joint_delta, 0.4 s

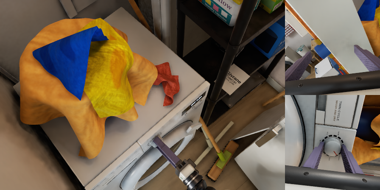R joints -13 21 -45 96 -103 -45 -155, 448 -115 779, 100 7 -1, 1 -1 100, 51. L joints 12 66 63 144 -90 91 3, 364 347 1276, 95 -18 -24, -27 -86 -43, 128. Torso joints 358. Camera 239 -13 1756, 38 -17 -91, -60 -79 -11

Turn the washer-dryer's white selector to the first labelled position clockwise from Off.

R500499502500498495501536 L500499500500500500500500
